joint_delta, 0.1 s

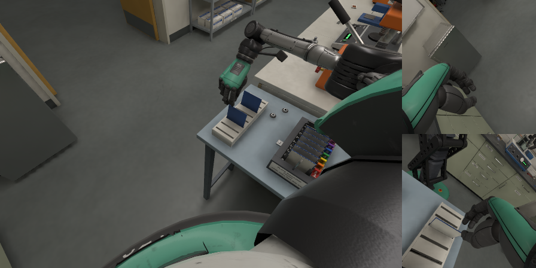R joints 56 53 -62 56 108 -94 -114, 447 -375 141, -1 1 -100, -36 93 1, 9, tips 15 35 124, 24 59 125, 6 59 125, -10 40 66, -22 39 60. L joints -11 36 37 127 49 -92 -3, 363 429 278, 1 1 -100, -100 0 -1, 9, tips 14 -35 124, 23 -58 126, 6 -59 125, -10 -41 66, -21 -40 59. Torso joints 441. Base. Head -29 54. Camera 65 -35 631, 51 -28 -81, -48 -88 0

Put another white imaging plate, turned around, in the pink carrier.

R496498500494499504496501t500500500m500500500r500500500l500500500 L500500500500500500500499i500500500m501500500r500500500l500500500
